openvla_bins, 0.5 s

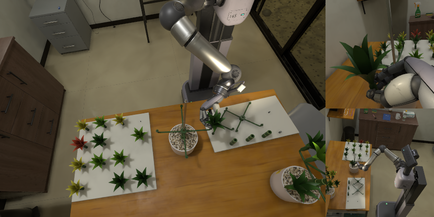R 184 62 613, 16 98 7, -98 16 9, 5, tips 12 29 105, 20 46 106, 5 49 105, -9 36 47. Base. Camera 807, -9 -47 -88

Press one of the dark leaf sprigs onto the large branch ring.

129 129 131 127 127 126 0 128 128 128 128 128 128 128 128 128 128 128 128 128 128 128
